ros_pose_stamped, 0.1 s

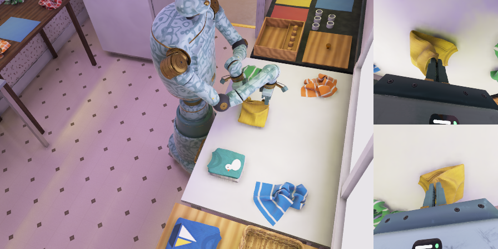R 460 -31 906, -1 -8 -100, -1 -100 8, 5. L 335 -26 906, 34 -12 -93, 0 99 -13, 4. Base. Camera 622 -1232 2279, -30 54 -79, 93 36 -11
right_pose: {position: {x: 0.4601, y: -0.0308, z: 0.9056}, orientation: {x: 0.999, y: -0.004, z: -0.003, w: 0.039}}
right_gripper: {position: 0.0048}
left_pose: {position: {x: 0.3347, y: -0.0262, z: 0.9064}, orientation: {x: -0.013, y: 0.982, z: -0.066, w: 0.175}}
left_gripper: {position: 0.0036}
base: {forward: 0.0000, left: 0.0000, turn_left: 0.000}

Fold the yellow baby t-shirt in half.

right_pose: {position: {x: 0.4601, y: -0.0183, z: 0.8934}, orientation: {x: 0.997, y: -0.005, z: 0.000, w: 0.076}}
right_gripper: {position: 0.0000}
left_pose: {position: {x: 0.3343, y: -0.0143, z: 0.8932}, orientation: {x: -0.018, y: 0.980, z: -0.097, w: 0.175}}
left_gripper: {position: 0.0000}
base: {forward: 0.0000, left: -0.0002, turn_left: 0.000}
